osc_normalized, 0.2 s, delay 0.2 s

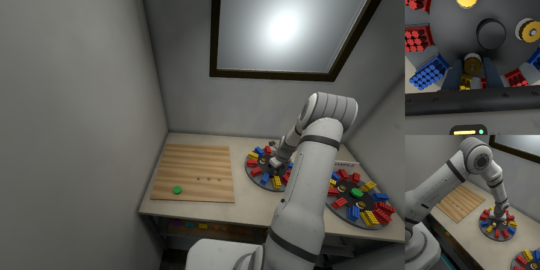R 565 -193 52, 0 0 -100, 52 -85 0, 34. Base. Camera 7 158 807, 73 7 -67, 10 -99 0

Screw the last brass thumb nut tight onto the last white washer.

[0.000, 0.000, 0.000, 0.000, 0.000, 0.000, 0.65, 0.000, 0.000, 0.000]
